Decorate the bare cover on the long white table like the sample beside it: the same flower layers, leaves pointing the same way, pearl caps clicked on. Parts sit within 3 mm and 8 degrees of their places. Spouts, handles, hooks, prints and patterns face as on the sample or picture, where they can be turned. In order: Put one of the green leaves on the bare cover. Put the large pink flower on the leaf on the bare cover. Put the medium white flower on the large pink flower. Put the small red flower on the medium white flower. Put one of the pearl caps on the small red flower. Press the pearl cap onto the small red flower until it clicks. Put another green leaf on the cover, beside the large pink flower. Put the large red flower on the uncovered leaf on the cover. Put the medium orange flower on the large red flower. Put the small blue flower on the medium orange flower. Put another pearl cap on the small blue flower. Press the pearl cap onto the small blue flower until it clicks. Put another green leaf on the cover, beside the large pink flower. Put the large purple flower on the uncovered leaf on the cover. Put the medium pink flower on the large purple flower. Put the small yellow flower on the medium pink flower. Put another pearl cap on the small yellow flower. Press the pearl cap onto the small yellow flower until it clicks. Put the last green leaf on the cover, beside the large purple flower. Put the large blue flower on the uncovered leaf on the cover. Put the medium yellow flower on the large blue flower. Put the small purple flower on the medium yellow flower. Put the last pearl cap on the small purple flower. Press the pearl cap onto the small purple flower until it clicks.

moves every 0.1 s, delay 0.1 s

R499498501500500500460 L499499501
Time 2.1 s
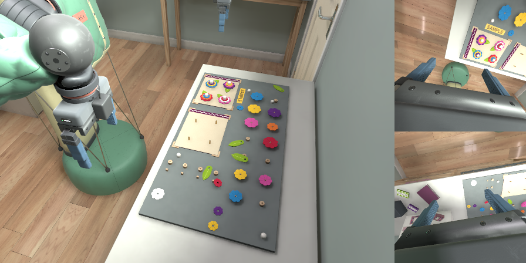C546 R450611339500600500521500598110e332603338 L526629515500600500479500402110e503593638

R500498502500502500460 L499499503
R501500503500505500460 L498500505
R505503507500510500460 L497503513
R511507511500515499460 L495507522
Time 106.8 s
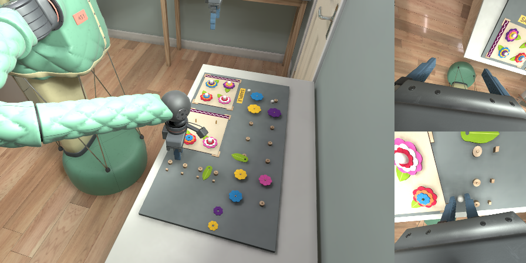C546 R485686391500600500485500401022e374596339 L520641543500600500479500402110e490599665

hold
hold
hold
hold
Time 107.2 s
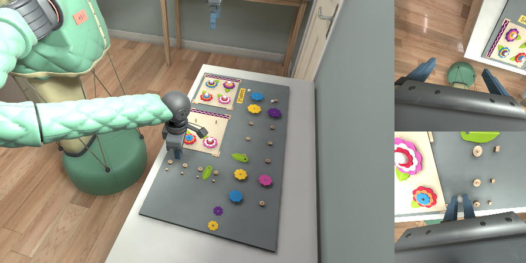C546 R484686391500600500485500401014e374597339 L520641543500600500479500402110e490599665

R499495501
R499492501
R500488501
R500485502
R501484507e509494502
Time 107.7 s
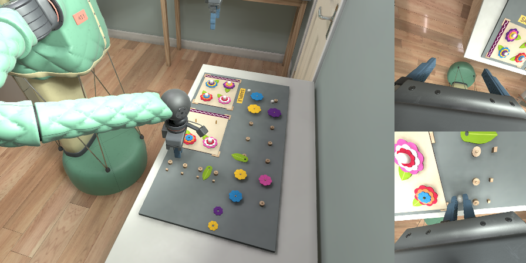C546 R485683391500600500485500401014e373596339 L520641543500600500479500402110e490599665

R504484514e514490503
R508488526e524490505
R510491535e533490508
R510497534
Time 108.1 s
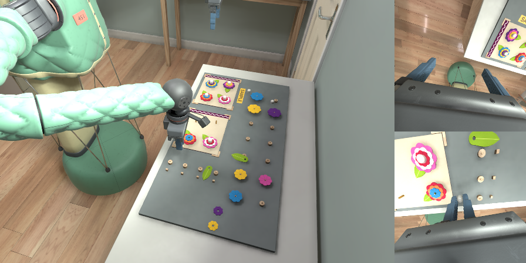C546 R487678399500600500485500401014e380592341 L520641544500600500479500402110e490600666

R507500526
R503501515
hold
R499499502
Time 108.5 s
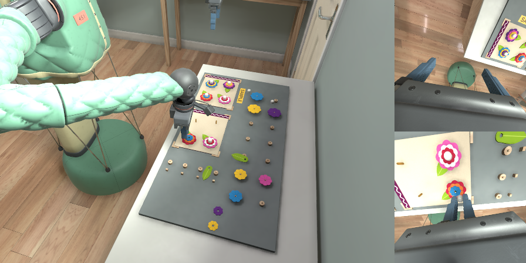C546 R490678407499600500485500401014e386591342 L520641543500600500479500402110e490600665

R499499501
hold
hold
hold
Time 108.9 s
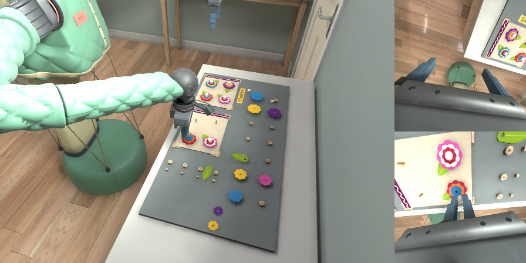C546 R490678408500600500485500401014e386591342 L520641543500600500479500402110e490600665

hold
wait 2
R503499503
R506501504
R507503504
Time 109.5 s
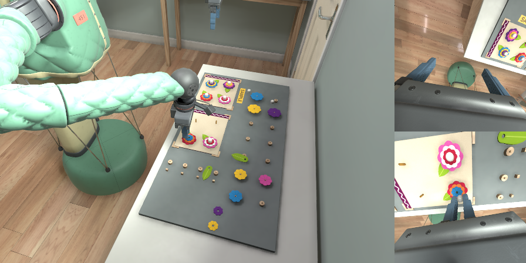C546 R491679408500600500485500401014e388591343 L520641544500600500479500402110e490600665

R505505503
R503504503
R500503502500500499500
R499501501
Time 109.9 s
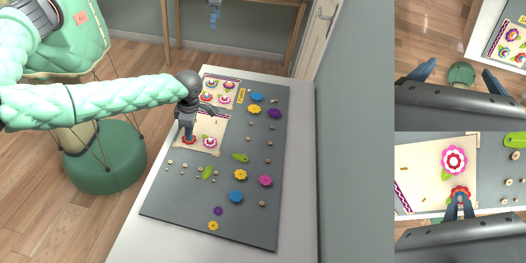C546 R493681409500600500485500401014e390592343 L520641543500600500479500402110e490600665

R499501500
R500501501
R500501501
R499501501
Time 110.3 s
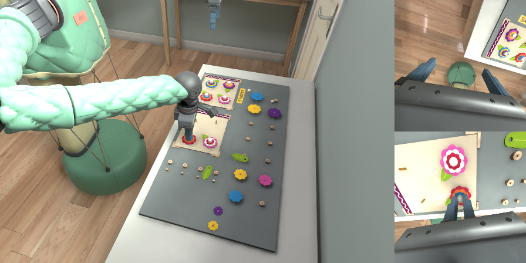C546 R493682409500600500485500401014e390592343 L520641544500600500479500402110e490600665

hold
hold
R499500501
R499499501500500500510
R499498501500500500506
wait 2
